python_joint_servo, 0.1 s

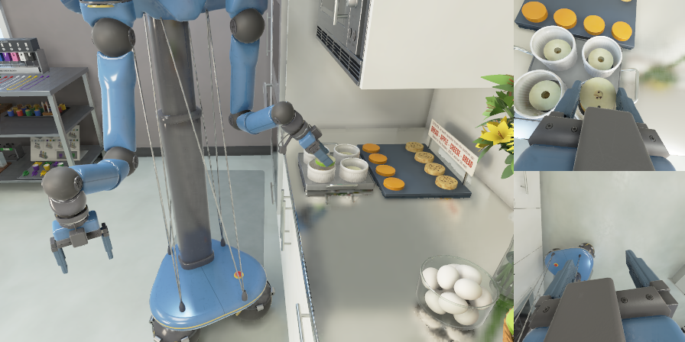R joints 29 15 102 1 -117 -29, 474 -426 45, 0 0 -100, 0 -100 0, 94. L joints 2 -16 135 -37 -93 50, 397 361 100, 31 61 -73, 89 -45 0, 66. Torso joints 750. Base. Camera 1266 -356 680, -77 40 -50, 46 89 -1
right.servo_j([0.511, 0.268, 1.781, 0.009, -2.035, -0.506])
right.gripper.move(0.094)
left.servo_j([0.038, -0.280, 2.365, -0.644, -1.627, 0.875])
left.gripper.move(0.066)
torso.move(0.750)
base.move(0.000, 0.000, 0.000)

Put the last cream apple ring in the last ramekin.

right.servo_j([0.510, 0.269, 1.780, 0.009, -2.034, -0.506])
left.servo_j([0.003, -0.309, 2.352, -0.657, -1.614, 0.924])
left.gripper.move(0.063)
